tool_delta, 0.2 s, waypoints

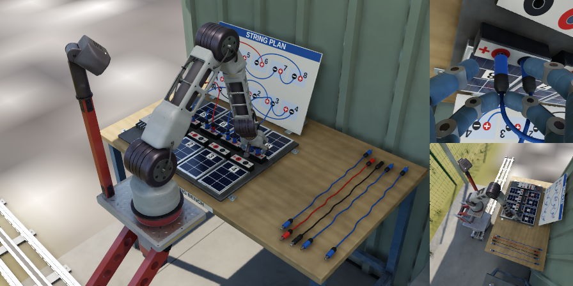R 105 1172 1600, 20 82 53, -94 1 34, 43, tips 18 -29 147, 18 30 147, -18 9 143, -18 -9 142. Camera 1267, -3 58 81, 100 6 0

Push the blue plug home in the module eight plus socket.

R505499509500500500499t500500500i500500500m500482490r500518490
